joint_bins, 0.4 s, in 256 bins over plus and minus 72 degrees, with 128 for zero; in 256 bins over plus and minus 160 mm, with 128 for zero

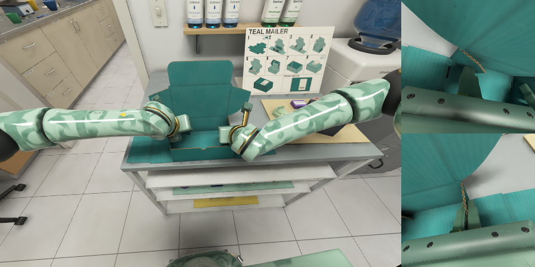R joints 107 38 -122 128 50 -95 143, 540 -168 46, 78 -5 -63, -7 -100 -1, 3. L joints 95 24 -98 109 67 -79 119, 557 9 50, 55 -26 -80, -6 -96 27, 0. Torso joints 226. Base. Head -8 50. Camera 191 -10 455, 64 -9 -76, -14 -99 0

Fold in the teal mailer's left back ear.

128 128 128 128 128 128 128 10 134 127 131 130 138 123 129 0 128 128 128 128 128 128
